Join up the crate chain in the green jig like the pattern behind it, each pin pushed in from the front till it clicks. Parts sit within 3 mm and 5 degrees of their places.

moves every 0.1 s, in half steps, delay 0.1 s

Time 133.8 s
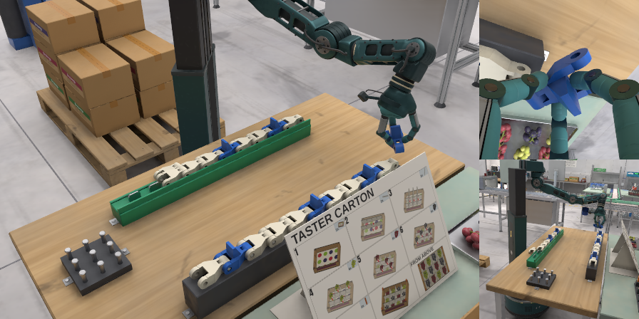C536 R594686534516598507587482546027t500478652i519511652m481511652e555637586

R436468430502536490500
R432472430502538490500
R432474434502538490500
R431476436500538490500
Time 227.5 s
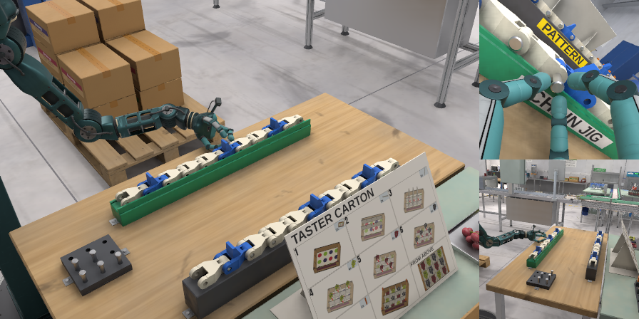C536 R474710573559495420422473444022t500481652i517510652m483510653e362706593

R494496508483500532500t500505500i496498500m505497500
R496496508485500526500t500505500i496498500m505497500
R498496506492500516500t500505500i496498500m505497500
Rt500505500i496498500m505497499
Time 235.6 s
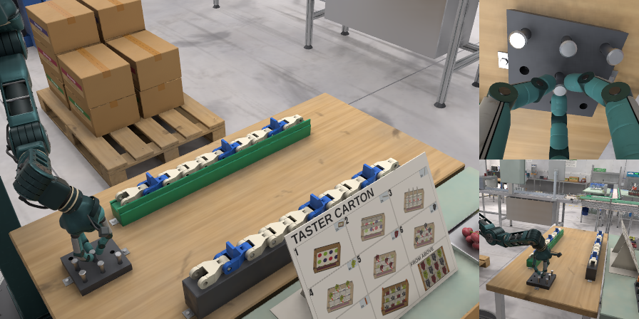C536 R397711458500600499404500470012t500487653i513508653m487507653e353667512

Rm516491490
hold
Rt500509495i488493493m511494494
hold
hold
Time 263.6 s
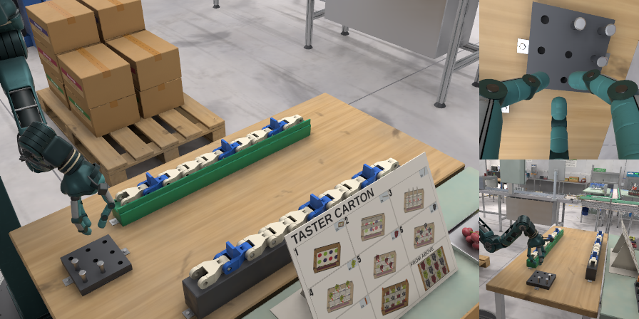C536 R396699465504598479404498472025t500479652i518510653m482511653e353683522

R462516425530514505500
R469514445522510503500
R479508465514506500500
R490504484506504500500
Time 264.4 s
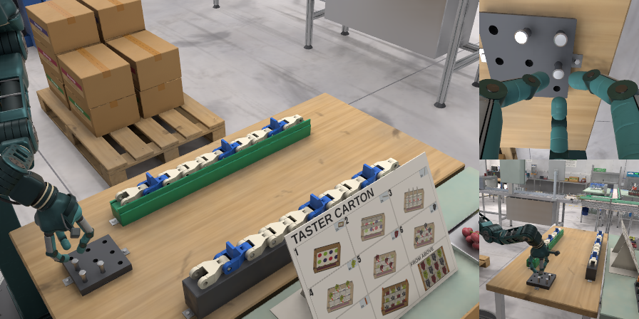C536 R388702451500600500402500481025t500479652i518510653m482511653e349661507

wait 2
R500500502
hold
R500500502
hold
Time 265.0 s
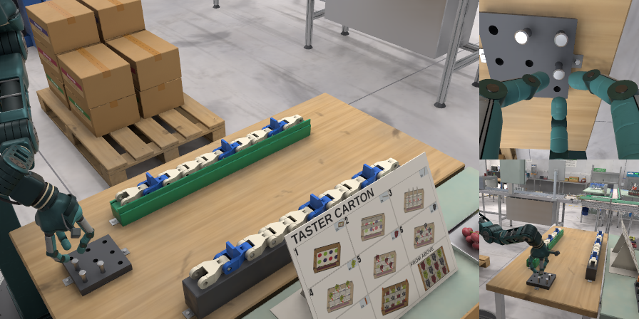C536 R388702451500600500402500481025t500479652i518510653m482511653e349662507

hold
R500506500
R500514500
R500524502
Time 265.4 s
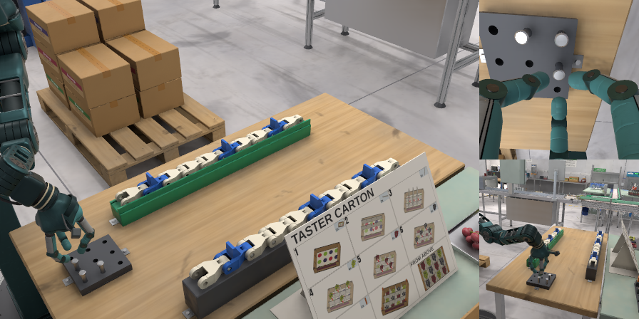C536 R388703451500600500402500481025t500479652i518510653m482511653e349662508

R500532502500498500500
R500534502
R500528500
R500516500
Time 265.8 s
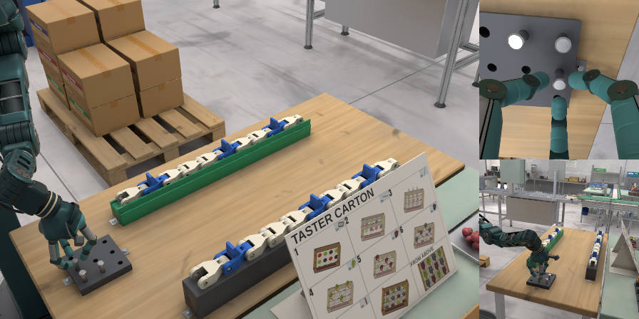C536 R388709451500600500402500480025t500479652i518510653m482511653e349664508

R500508500
hold
hold
Rt500503500i497498500m503498500
Rt500505500i495497500m505497500
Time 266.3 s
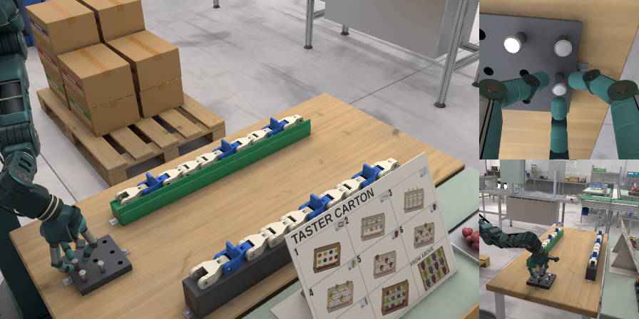C536 R388711451500600500402500480025t500479652i518510653m482511653e348665509

Rt500505500
Rt500505500i495497500m505497500
Rt500505500i495497500m505497500
Rt500505500i495497500m505497500
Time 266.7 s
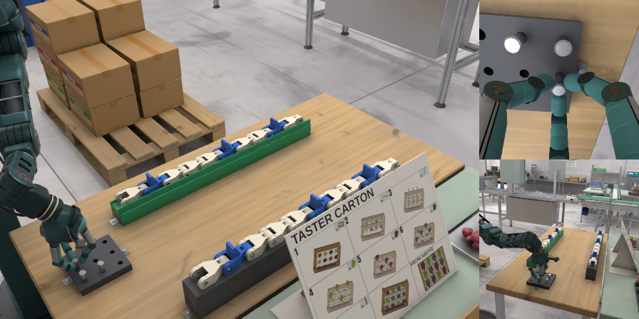C536 R388711451500600500402500480014t500485653i513508653m487508653e348665509

Rt500503498i495497497m505497497
Rt500507496i489494493m511494493
Rt500512493i484490489m516491489
Rt500513493i483490489m516490489
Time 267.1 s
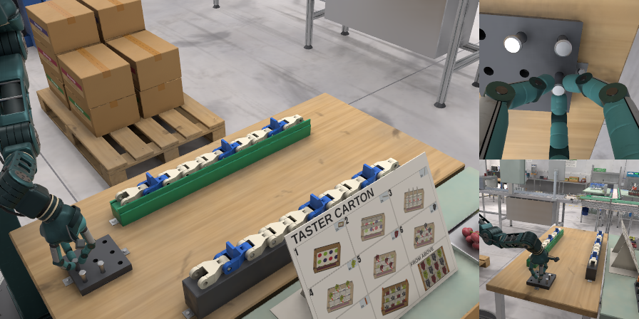C536 R388711451500600500402500480010t500486653i511507653m489507653e348665509

Ri484491490
Rm515491491
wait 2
R500494500
R500488500
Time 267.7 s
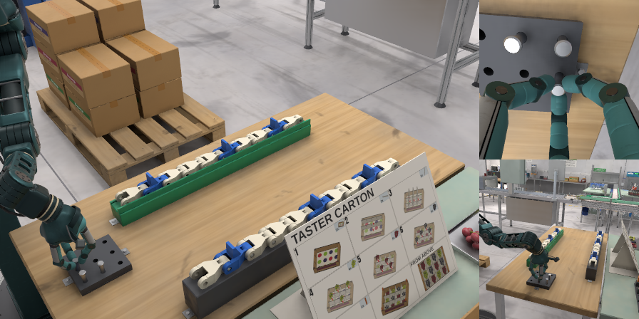C536 R388711451500600500402500480009t500486652i511506652m489506652e348665509

R500476500
R500466502
R506456512494500500500
R513456526488498498500
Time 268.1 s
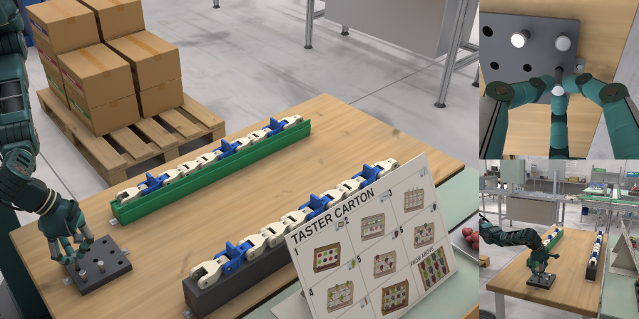C536 R388706451500600500402500480009t500486652i511506652m489506652e349664508

R523466549480494494500
R530474565474492491500
R536480577470492491500
R536480579468492491500
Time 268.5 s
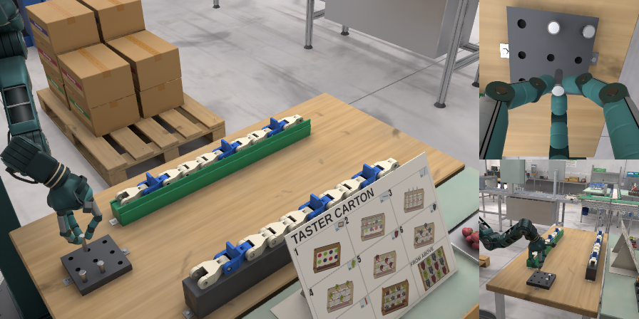C536 R394699461505599484403501476009t500486652i511506652m489506652e350676515

R536482581468492491500t500513493i485490490m514491491
R534480583466492489500i485490490m514491491
R532480583466492489500i485490490m514490491
R532482583466492489500i485490490m514490491
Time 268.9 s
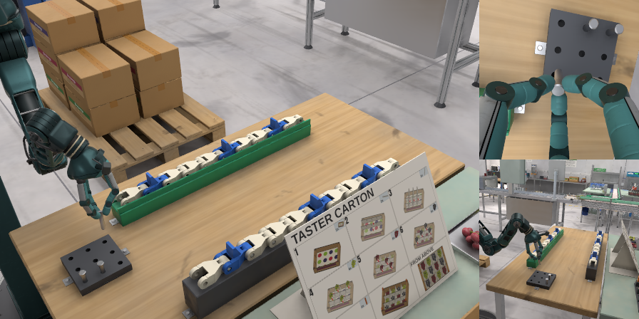C536 R401695478514591461405502470009t500486652i511506652m489506652e353691530

R532482585466492489500i485490490m514490491
R530482585466490489500i486490490m514490491
R530482587466490487500i486490490m514490491
R528484589466490487500i486490490m514490491
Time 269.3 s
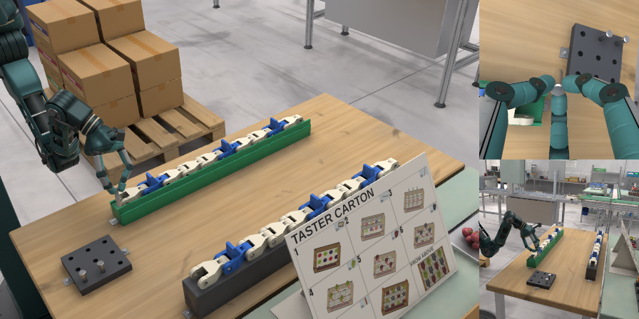C536 R408691495524577441407501464009t500486652i511506652m489506652e354701545

R526486589466490489500i486489491m514490491
R526488589466490489500i486489491m514490491
R526492587466490487500i486489491m514490491
R524496587466490487500i486489491m514490491
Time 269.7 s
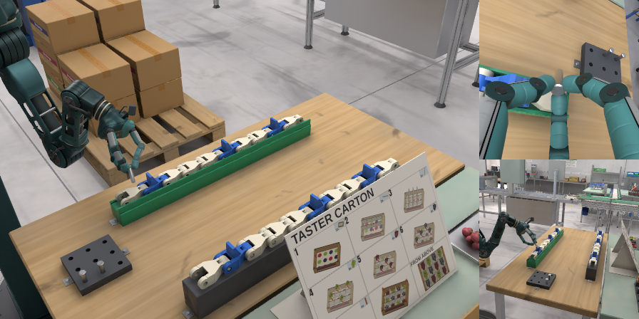C536 R413688511533561428409499458009t500486652i511506652m489506652e351710563

R522506587468490489500i486489491m514490491
R522516585468488489500i486489491m514490491
R522530583466486489500i486489491m514490491
R522542579466486489500i486489491m513490491
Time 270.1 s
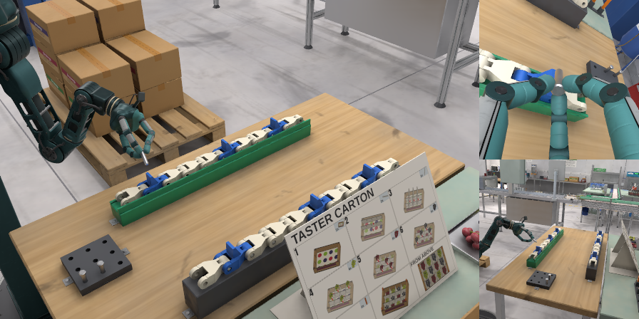C536 R419688531544537418413495451009t500486652i511506652m489506652e339716578

R524554571468486491500i486489491m513490491
R531564563468486491500i486489491m513490491
R539570551468486491500i486489491m513490491
R543570539470484491500i486489491m513490491
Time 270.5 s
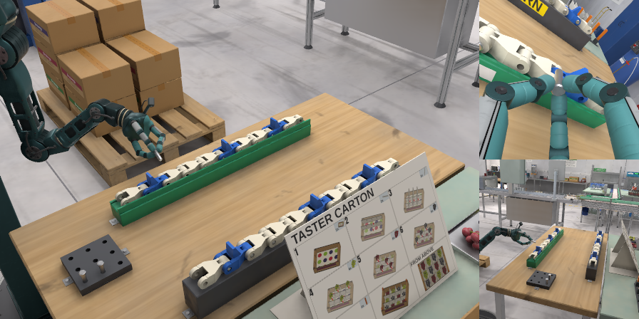C536 R425700545554514417417488445009t500486652i511506652m489506652e321718583

R535556525478486495500i486489491m513490491
R526538513486490498500i486489491m513489491
R514516504i486488491m513489491
Ri486488491m513489492
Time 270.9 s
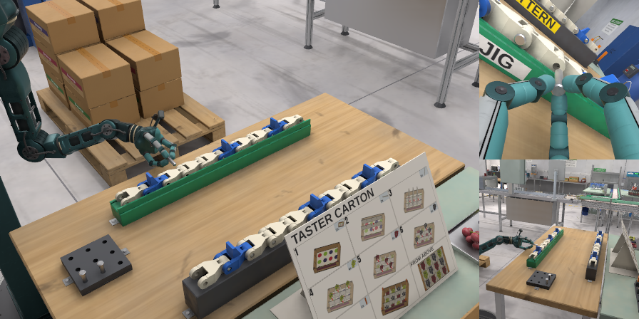C536 R432710549560500420422482440009t500486652i511506652m489506652e318718583

R500500500i487488491m513489492
R500500500500500500500i487488491m513489492
Ri487488491m513489491
Ri487488491m513489491
R500500498i487488491m513489491
